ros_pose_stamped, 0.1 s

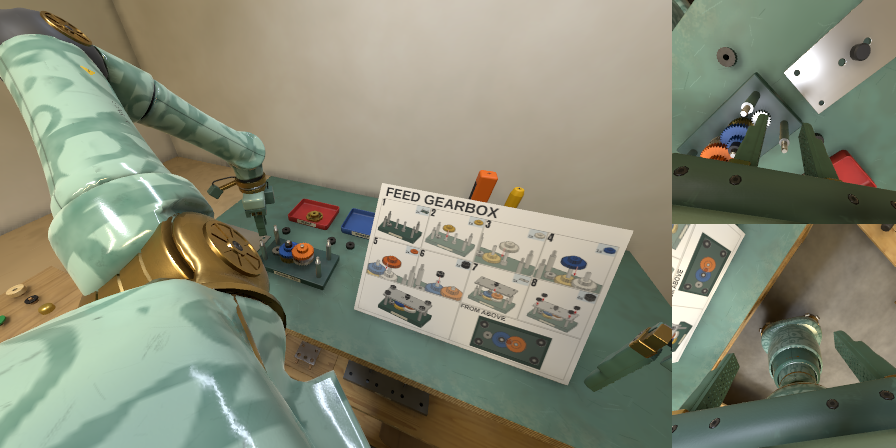R 411 -26 249, 0 0 -100, 0 -100 0, 110. L 196 626 102, 0 0 -100, 25 97 0, 37. Base. Head 62 39. Camera 131 76 524, 37 69 -63, 88 -47 0
right_pose: {position: {x: 0.4106, y: -0.0263, z: 0.2491}, orientation: {x: -1.000, y: 0.000, z: 0.000, w: 0.000}}
right_gripper: {position: 0.1100}
left_pose: {position: {x: 0.1957, y: 0.6264, z: 0.1023}, orientation: {x: -0.127, y: -0.992, z: -0.002, w: 0.001}}
left_gripper: {position: 0.0368}
base: {forward: 0.0000, left: 0.0000, turn_left: 0.000}
head: {pan: 1.082, tilt: 0.677}

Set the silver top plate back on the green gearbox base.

right_pose: {position: {x: 0.4107, y: -0.0264, z: 0.2491}, orientation: {x: -1.000, y: 0.000, z: 0.000, w: 0.000}}
left_pose: {position: {x: 0.1692, y: 0.6636, z: 0.0872}, orientation: {x: 0.036, y: -0.999, z: -0.001, w: 0.002}}
base: {forward: -0.0001, left: 0.0000, turn_left: 0.000}
